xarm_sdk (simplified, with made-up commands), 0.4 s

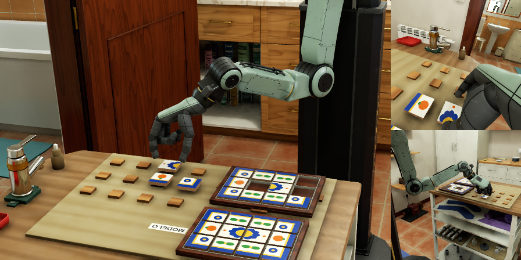R 533 -325 56, 42 0 -91, 4 -100 2, 37, tips 19 17 149, 19 95 150, 8 53 90, -14 49 80. Camera 1950 375 790, -84 -37 -39, -38 92 -5
arm.set_servo_cartesian([533.3, -324.9, 56.0, 179.0, -24.5, 2.8])
arm.set_gripper_position(275)
arm.move_thumb(19.3, 17.3, 148.9)
arm.move_index(19.1, 94.7, 149.9)
arm.move_middle(7.7, 52.6, 89.6)
arm.move_ring(-13.6, 48.7, 79.6)

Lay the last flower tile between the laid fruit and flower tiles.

arm.set_servo_cartesian([531.7, -323.1, 44.7, 178.5, -24.5, 2.6])
arm.set_gripper_position(274)
arm.move_thumb(19.3, 16.9, 148.9)
arm.move_index(19.1, 94.0, 149.9)
arm.move_middle(7.7, 52.7, 89.8)
